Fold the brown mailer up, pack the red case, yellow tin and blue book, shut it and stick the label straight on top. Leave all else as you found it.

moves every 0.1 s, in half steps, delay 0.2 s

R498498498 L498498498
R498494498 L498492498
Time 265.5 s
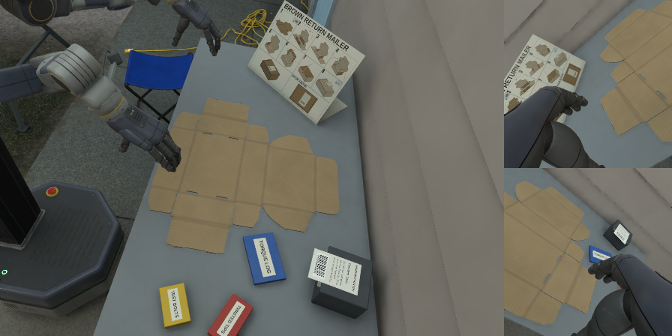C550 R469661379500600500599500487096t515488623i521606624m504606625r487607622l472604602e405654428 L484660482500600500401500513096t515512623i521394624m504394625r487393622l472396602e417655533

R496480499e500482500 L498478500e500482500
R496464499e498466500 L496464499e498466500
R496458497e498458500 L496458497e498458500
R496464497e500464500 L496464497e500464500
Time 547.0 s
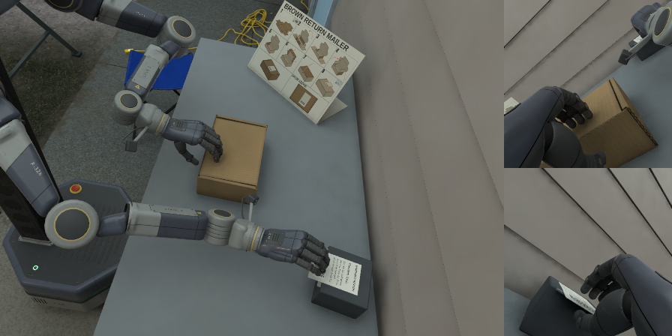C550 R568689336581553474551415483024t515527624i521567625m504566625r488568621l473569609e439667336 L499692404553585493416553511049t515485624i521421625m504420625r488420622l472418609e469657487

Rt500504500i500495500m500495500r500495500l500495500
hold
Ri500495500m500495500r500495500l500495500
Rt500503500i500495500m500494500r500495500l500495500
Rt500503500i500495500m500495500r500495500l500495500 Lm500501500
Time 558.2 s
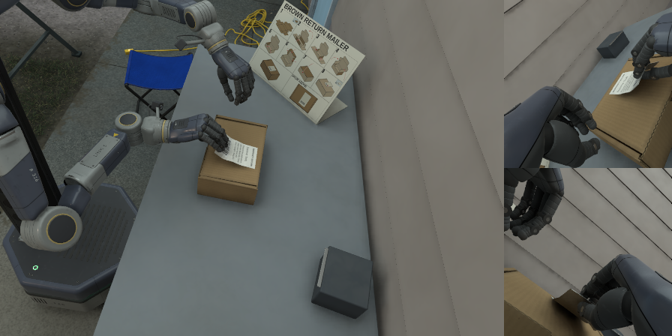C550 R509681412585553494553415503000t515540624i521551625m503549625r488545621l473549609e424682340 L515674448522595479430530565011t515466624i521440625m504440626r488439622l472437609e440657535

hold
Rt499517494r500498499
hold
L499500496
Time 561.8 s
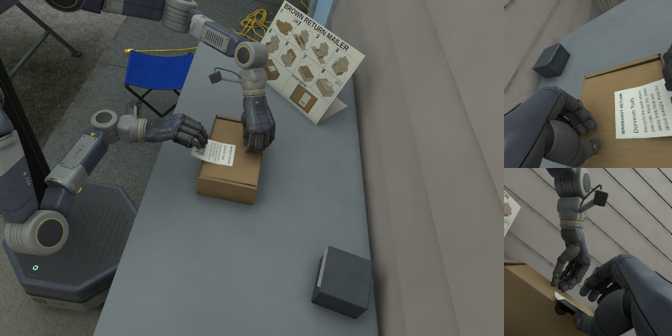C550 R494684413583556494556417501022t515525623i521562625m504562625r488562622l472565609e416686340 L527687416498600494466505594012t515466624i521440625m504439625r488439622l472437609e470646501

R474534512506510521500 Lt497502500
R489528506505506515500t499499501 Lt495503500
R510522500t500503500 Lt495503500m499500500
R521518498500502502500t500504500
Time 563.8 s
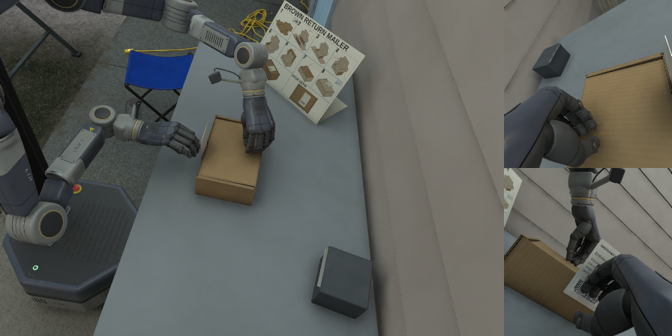C550 R488696415575565488564424489027t515526625i521567625m504568625r488568622l472570609e412692348 L527687416498600493466506594009t516464623i521440625m504439625r488439622l472437609e470647501

R498492500499500492500 Lt499508502
R498492500499500492500 Lt499508502m500497502
R498490500497500491500 Lt499508502
R500490502497500491500 Lm500498502
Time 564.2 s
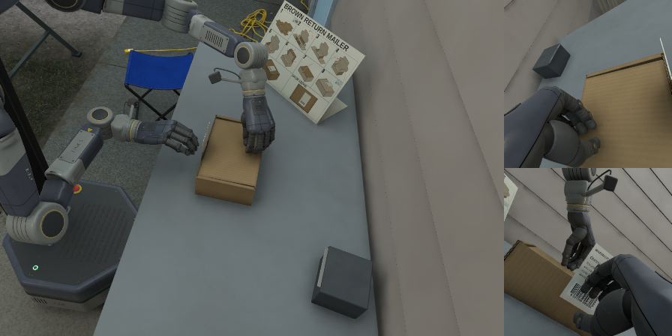C550 R488694415579560487559420490026t515526625i521567625m504567625r488568622l472570609e412691348 L527687416498600493466506594011t515465624i521440625m504438625r488439622l472437609e470647501

R502492500499500492500 Lt499508502
R502494498499500494500
Lm500498501
Lt498507501
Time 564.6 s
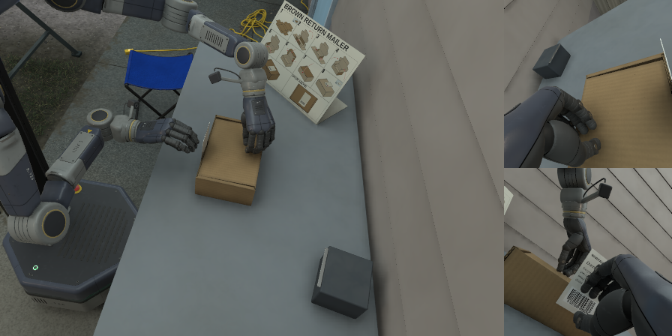C550 R488692415583554487554416491026t515526625i521567625m504567625r488568622l472570609e413691348 L527687416499600493466506594013t515467625i521440625m504439626r488439622l472437609e470647501

Lm500499501
hold
Lm500499500
hold
Lt498506501
R500500502 Lt498506501
hold
Lm501500500
Lt499505501m500501500
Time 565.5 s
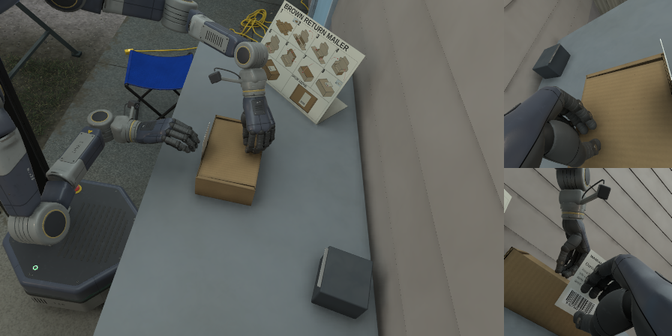C550 R488691415583553486553415492026t515526625i521567625m504567625r488568622l472570609e413691347 L527687416498600493466506594013t515467625i521440625m504438626r488439622l472437609e470646501

hold
R498490500501500504500t500495500i500505500m500505500r500505500l500505500
R496476499502500511500
R494460499502500521500 Lm500501499
R494446497505498529500
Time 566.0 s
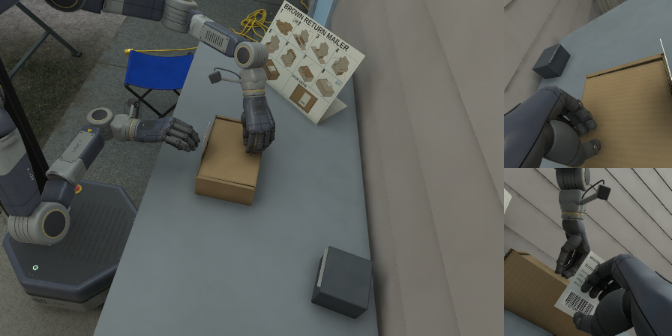C550 R488690415582555487555417491031t515524625i521570625m504570625r488570622l472572609e413691348 L527687416498600493466506594013t515467625i521440625m504439626r488439622l472437609e470646501

R496438497506498534500e497514538
R501438496504498535500e523508551
R507442495504498535500e559490547 Lt499505501
R513444496504500533500
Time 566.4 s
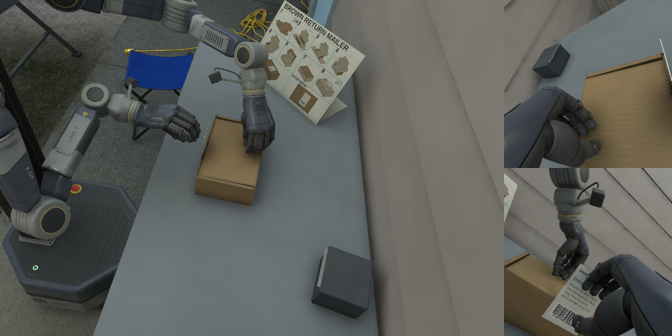C550 R487679415567573490572432489036t515521625i521572625m504572625r488573622l472574609e412693353 L527687416498600494466505594012t515467625i521440625m504440625r488439622l472437609e470646501

R519448497506500534500 Lt499505501
R523454498505500531500
R529464497504500525500
R538480495503500517500 Lt498504501
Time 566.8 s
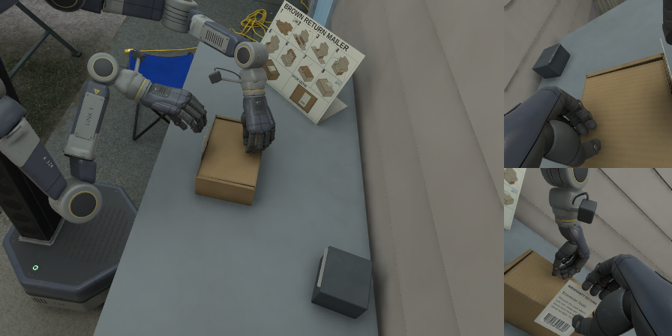C550 R489668414546588493588453487036t515521625i521572625m504572625r488573622l472574609e428688362 L527687416498600494466505594012t515467624i521440625m504440625r488439622l472437609e470646501

R538496493502500511500
R530508493501500506500
R519518495501500504500
R506526499
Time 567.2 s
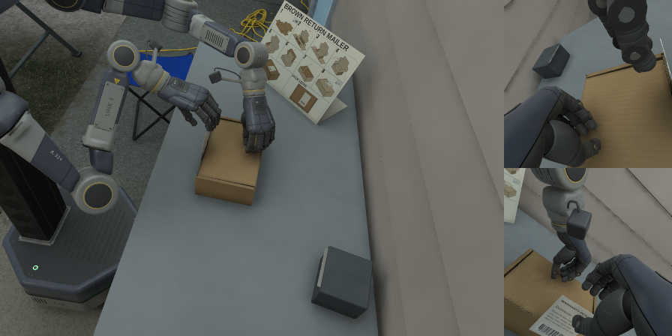C550 R497665413535594495593465487036t515521625i521572625m504572625r488573622l472574609e439681365 L527687416498600494466505594012t515467624i521440625m504440625r488439622l472437609e470646501

R498532500
R494534501
R494526501
hold
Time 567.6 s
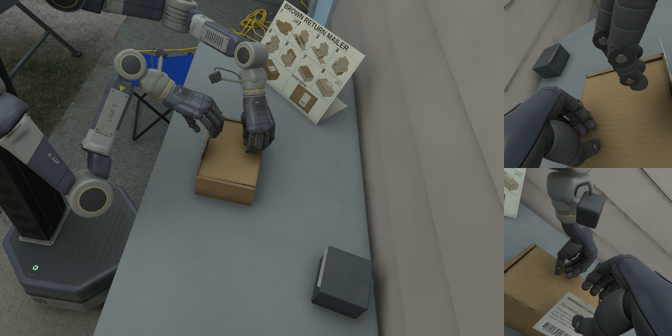C550 R498671413533594495593466487036t515521625i521572625m504572625r488573622l472574609e436683364 L527687416498600494466505594012t515467624i521440625m504440625r488439622l472437609e470646501

hold
hold
Rt500507500i500495500m500495500r500495500l500495500
hold
Rt500507500r500495500l500495500
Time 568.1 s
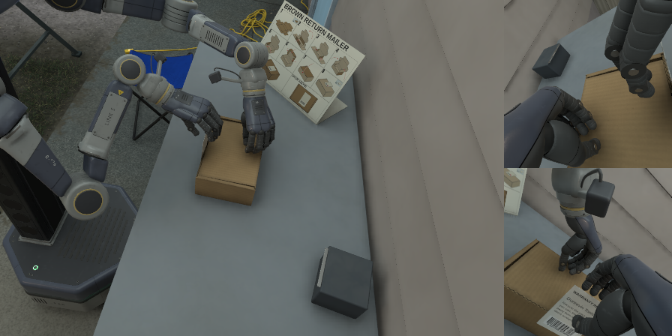C550 R497674413534594495593466487036t515521625i521572625m504572625r488573622l472574609e433685364 L527687416498600494466505594012t515467625i521440625m504440625r488439622l472437609e470646501

Rt500506500i500495500m500495500r500495500l500495500
Rt500505500r500495500l500495500
Rt500505500i500495500m500495500r500495500l500495500
Rt500505500i500495500m500495500r500495500l500494500
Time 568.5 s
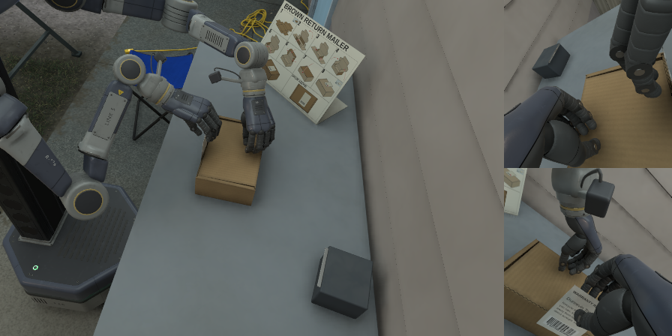C550 R497674413534594495593466487021t515530625i521566625m504566625r488566622l472568609e433685364 L527687416498600494466505594012t515467625i521440625m504440625r488439622l472437609e470646501

Rt500505500i500495500m500495500r500495500l500494500
Rt500505500i500495500m500495500r500495500l500494500
Rt500505500i500495500m500495500r500495500l500494500
Rt500505500i500495500m500495500r500495500l500494500
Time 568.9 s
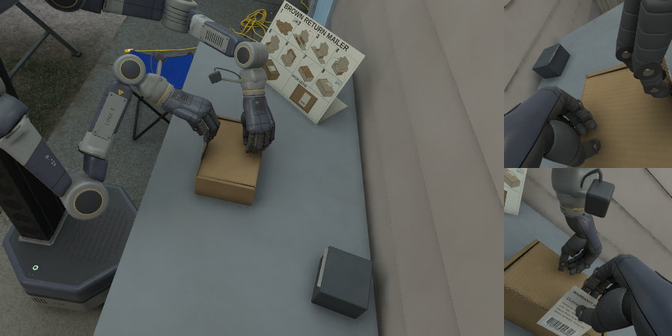C550 R497674413534594495593466487011t515535625i521561625m504561625r488561622l472562609e433685364 L527687416498600494466505594012t515467625i521440625m504440625r488439622l472437609e470646501

Rt500506500i500495500m500495500r500495500l500495500
Ri500495500m500495500r500495500 Lt499505500
Rt500504499i500499500m500500499r500495500l500497500
Rt501510496i499496498m500499498
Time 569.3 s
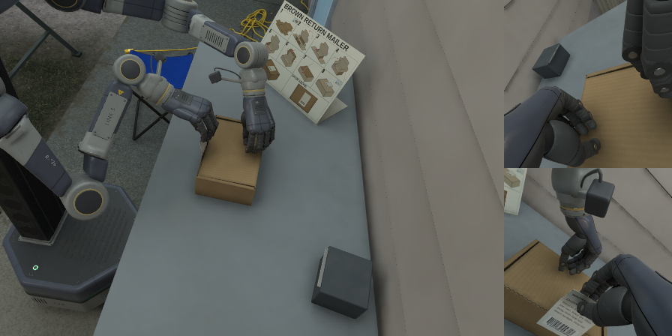C550 R497674413534594495593466487000t515541625i521554626m504555626r488554622l472554609e433685364 L527687416498600494466505594012t515467624i521440625m504440625r488439622l472437609e470646501

Rt501516493i499494497m500497498
Rt502517492i499492496m500496498r500497498
Rm500495498r500496498
Rt502516494
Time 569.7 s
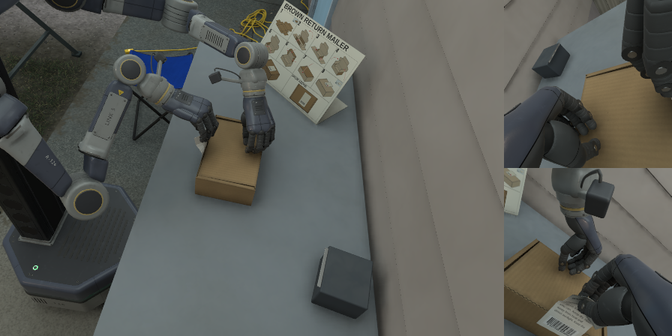C550 R497674413534594495593466487000t515543624i521554625m504555625r488551622l472552609e433685364 L527687416498600494466505594012t515467624i521440625m504440625r488439622l472437609e470646501

Rr501498499 Lt498504502
Ri500492497r501498499
hold
hold
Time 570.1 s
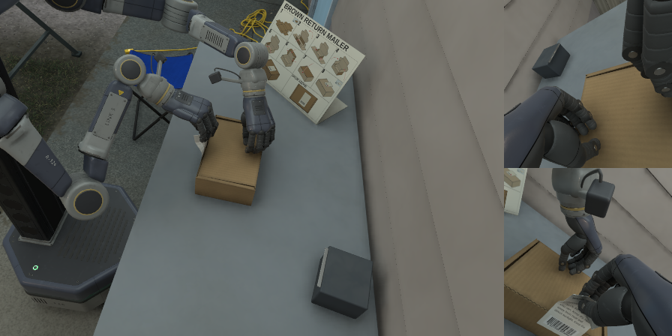C550 R497674413534594495593466487000t515543624i521553625m504554625r487550621l472552609e433685364 L527687416498600493466505594012t515467624i521440625m504440625r488439622l472437609e470646501

hold
hold
hold
R496500499500502498500
